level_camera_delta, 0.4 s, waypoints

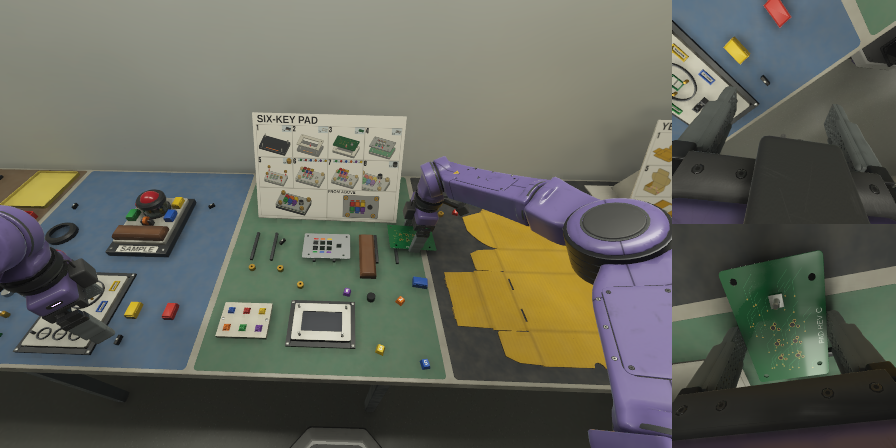R 214 612 498, -8 100 0, -2 0 -100, 83. L -433 485 216, 0 100 0, 63 0 -78, 94. Base. Camera 637, 0 75 66, 100 0 0

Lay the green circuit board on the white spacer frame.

R425444461500500500490 L500500499 B500500500
